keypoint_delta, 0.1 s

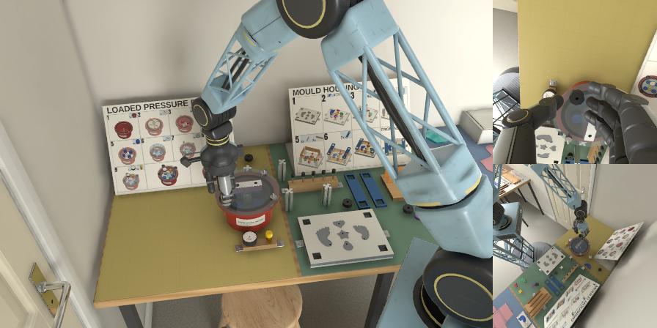R -98 813 864, 1 100 0, -23 0 97, 40, tips 0 -33 176, 30 30 178, 0 31 178, -30 30 178. Camera 974, -3 64 77, 100 4 0

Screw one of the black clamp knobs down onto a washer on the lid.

R502499502524500506471501490t500500500i500500500m500500500r500500500
